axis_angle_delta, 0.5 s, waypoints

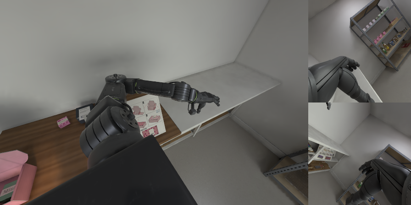R 357 -310 1011, 55 15 -82, 79 21 57, 73, tips 13 -4 105, 18 82 105, 3 82 105, -10 83 102, -23 80 90. L 498 220 1150, 40 -14 -90, -85 31 -43, 81, tips 12 11 103, 18 -89 104, 3 -90 105, -11 -90 102, -23 -88 86. Base. Head 59 46. Camera 93 70 1540, 36 60 -72, 86 -52 0

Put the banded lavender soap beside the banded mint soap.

right position: 0.0 0.0 0.0; gripper: 7.3; thumb: 0.0 0.0 0.0; index: 0.0 0.1 0.0; middle: 0.0 0.1 0.0; ring: 0.0 0.0 0.0; little: -0.1 0.3 -0.1
left position: -5.8 16.4 4.5; rotation: -0.14 0.49 0.86 1.3; thumb: 0.0 0.0 0.0; index: 0.0 0.0 0.0; middle: 0.0 0.0 0.0; ring: 0.0 0.0 0.0; little: 0.0 0.0 0.1
base: 0.0 0.0 0.0
head: -0.1 0.0
